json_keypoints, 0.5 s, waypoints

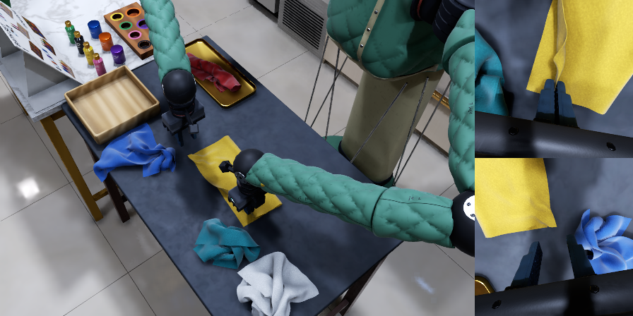R 708 -45 100, 0 0 -100, 99 12 0, 35. L 655 216 30, 0 0 -100, -99 -11 0, 2. Base. Camera 992 712 1104, -30 -50 -81, -86 51 0
{"right": {"points": [708.4, -45.2, 219.5, 681.2, -48.0, 99.5, 735.4, -41.7, 99.5]}, "left": {"points": [654.8, 216.8, 150.4, 643.5, 215.0, 30.4, 665.5, 217.6, 30.3]}, "base": [0.0, 0.0, 0.000]}

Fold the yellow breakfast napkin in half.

{"right": {"points": [708.4, -45.3, 219.6, 681.1, -48.1, 99.6, 735.3, -41.8, 99.6]}, "left": {"points": [652.8, 223.9, 146.6, 641.0, 222.1, 26.7, 664.1, 224.8, 26.6]}}
